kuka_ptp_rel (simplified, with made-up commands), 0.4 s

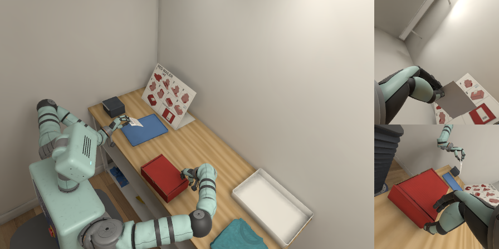R joints 95 55 -94 81 153 -61 -51, 543 -117 917, 0 0 -100, -6 100 0, 37, tips 13 14 105, 18 64 105, 4 64 105. L joints 32 93 -63 132 98 91 -72, 484 358 996, 93 3 -37, -36 -12 -92, 0, tips 13 -34 104, 18 -43 105, 3 -47 105. Torso joints 219. Base. Camera 14 -565 2012, 51 49 -70, 76 -64 11

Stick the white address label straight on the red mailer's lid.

R: PTP_REL {A1 0.09, A2 0.10, A3 -0.01, A4 0.15, A5 -0.03, A6 0.03, A7 0.07}
R: GRIP(37.7)
L: PTP_REL {A1 3.50, A2 -17.55, A3 1.09, A4 4.90, A5 -1.08, A6 9.48, A7 -25.16}
